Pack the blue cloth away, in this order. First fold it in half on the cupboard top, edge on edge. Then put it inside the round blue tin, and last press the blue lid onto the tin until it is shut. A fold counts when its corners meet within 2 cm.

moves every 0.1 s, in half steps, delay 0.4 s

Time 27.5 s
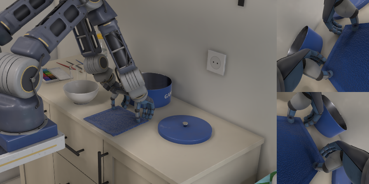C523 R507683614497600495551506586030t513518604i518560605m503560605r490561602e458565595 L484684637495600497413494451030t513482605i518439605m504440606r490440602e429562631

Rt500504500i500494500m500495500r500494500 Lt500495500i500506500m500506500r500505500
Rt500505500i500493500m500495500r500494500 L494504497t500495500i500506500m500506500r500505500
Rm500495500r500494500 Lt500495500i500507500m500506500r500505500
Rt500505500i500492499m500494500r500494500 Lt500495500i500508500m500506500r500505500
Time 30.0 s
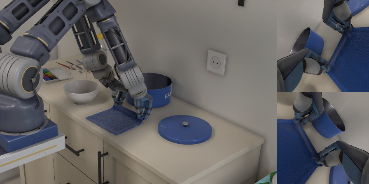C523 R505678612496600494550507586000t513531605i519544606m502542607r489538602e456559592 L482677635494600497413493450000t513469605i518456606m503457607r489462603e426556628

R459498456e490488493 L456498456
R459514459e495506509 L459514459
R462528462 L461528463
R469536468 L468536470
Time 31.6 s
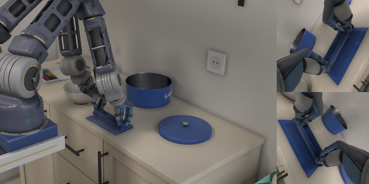C523 R488679595497600494550507586001t513531605i519545606m502544607r489543603e451558594 L465679618494600497413493450001t513468605i518455606m503455607r489458603e424554628

Rt500496500i500503500m500505500 L499496499t500504500i500495499m500497500
R500494500 L500494497
R499474499 L500482497t500499500i500501501
R497444497 L499464499
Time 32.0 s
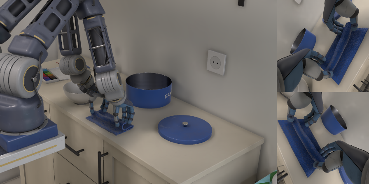C523 R488678595496600494550507586037t513514604i517565605m503562605r489561603e451557594 L465678619494600497413493450044t512490604i517433605m504433605r489435603e424553628

R508424497 L498448496
R524416498500502500500e485424426 L503438494
R548436498501512499500e501450441 L512450493499494501500
R572466499503524497500 L521472492496486504500
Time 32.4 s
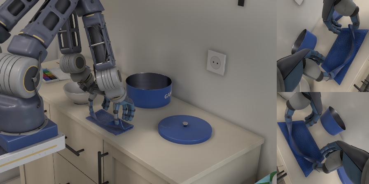C523 R488673595496600494550507586037t513514604i518564605m503564605r489564602e449551590 L465675618494600497413493450044t513489605i517432606m503432606r489432602e422550625

R589490501503528497500 L527492492496480507500
R596500502503528497500 L531502490496478507500e530504465
R599502502504528496500 L532508489495478506500e534510469
R600502501504528496500 L531512490495478506500e536512468
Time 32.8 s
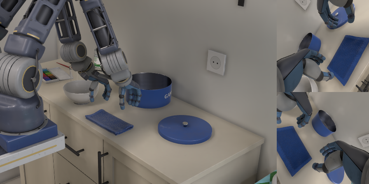C523 R498660595497600496558505581037t513514604i518564605m503564605r489564602e448541579 L467665617493600495416491446044t513489605i517433606m503433606r489432602e418541616

R598504501503528497500 L531516488496484504500
R592510501503526497500 L529524483497490503500
R586520501503518497500 L525528482
R578532502503508497500 L519528482500498503500
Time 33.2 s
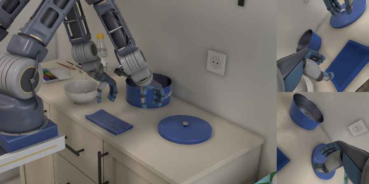C523 R519660596498600498573502568037t513514604i518564605m503564605r489564602e457546580 L474666615489599490427485434044t513489605i517433606m503433606r489432602e425542608

R568538501e555550500 L512520487
R554538501e548546496
R533526500
R511510500
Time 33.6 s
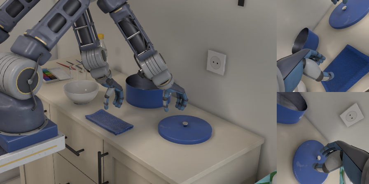C523 R539665596500600500582500557037t513514604i518564605m503564605r489564602e468555580 L480672612487598488430482431044t513489605i517433606m503433606r489432602e433548606

hold
L499498499
hold
hold
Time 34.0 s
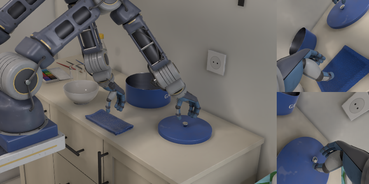C523 R547671596500600500582500557037t513514604i518564605m503564605r489564602e475562579 L481674611487598488430482430044t513489605i517433606m503433606r489432602e434549605

hold
R499496501
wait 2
L499522499
L499546499
R499498499 L499550499
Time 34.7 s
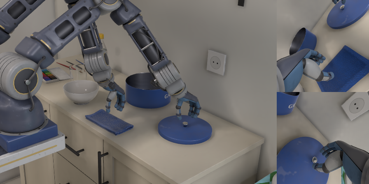C523 R547671597500600500582500557037t513514604i518564605m503564605r489564602e475562579 L481674611487598488430482431044t513489605i517433606m503433606r489432602e434549605

L499536499
L499520499
hold
Li501498500
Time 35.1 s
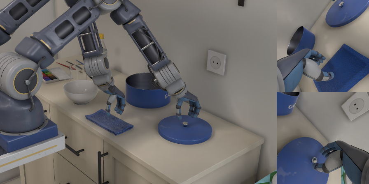C523 R547671597500600500582500557037t513514604i518564605m503564605r489564602e475562579 L481680611487598488430482431044t513489605i517433606m503433606r489432602e438555609

Li501497500m500498500
Lt500495500i501504500m500505500r500505500
L494504497
L496500496t500495500r500505500
